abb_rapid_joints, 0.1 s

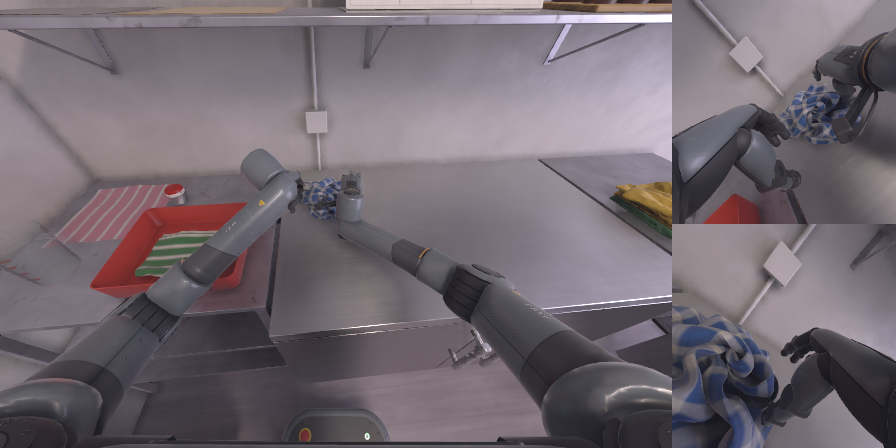R joints 51 18 -59 60 -17 -51 86, 782 -40 47, 51 -6 -86, 85 -9 52, 84, tips 16 -4 124, 28 97 125, 6 97 125, -17 97 121. L joints 37 31 -32 102 21 -79 39, 662 128 114, 10 0 -99, -99 10 -10, 50, tips 16 -13 124, 27 -80 124, 6 -79 125, -16 -80 121. Torso joints 671. Base. Head 0 46. Camera 131 0 558, 70 0 -72, 0 -100 0
T_ROB_R: MoveAbsJ [51.1,18.2,-58.5,60.0,-16.7,-51.0,86.1], vmax, fine, tool0;
T_ROB_R: g_MoveTo 84.0;
T_ROB_R: Set_thumb [16.2,-3.8,123.6];
T_ROB_R: Set_index [28.1,96.7,125.1];
T_ROB_R: Set_middle [5.6,96.6,124.7];
T_ROB_R: Set_ring [-17.1,96.9,120.8];
T_ROB_L: MoveAbsJ [36.9,30.8,-31.5,101.5,20.8,-79.2,39.2], vmax, fine, tool0;
T_ROB_L: g_MoveTo 49.8;
T_ROB_L: Set_thumb [16.4,-13.4,123.7];
T_ROB_L: Set_index [26.6,-80.1,124.4];
T_ROB_L: Set_middle [5.6,-79.4,124.8];
T_ROB_L: Set_ring [-15.6,-80.3,120.8];
Set_torso [671.5];
Set_base [0.0,0.0,0.0];
Set_head [0.1,45.8];

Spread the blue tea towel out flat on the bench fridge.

T_ROB_R: MoveAbsJ [51.0,17.7,-58.8,58.8,-17.4,-50.3,86.9], vmax, fine, tool0;
T_ROB_R: Set_thumb [16.3,-3.7,123.7];
T_ROB_R: Set_index [28.5,96.8,125.0];
T_ROB_R: Set_middle [5.6,96.9,124.7];
T_ROB_R: Set_ring [-17.5,97.1,120.7];
T_ROB_L: g_MoveTo 50.4;
T_ROB_L: Set_thumb [16.6,-13.9,123.7];
T_ROB_L: Set_index [26.3,-79.6,124.4];
T_ROB_L: Set_middle [5.6,-79.3,124.8];
T_ROB_L: Set_ring [-15.5,-80.5,120.8];
Set_head [0.3,45.8];
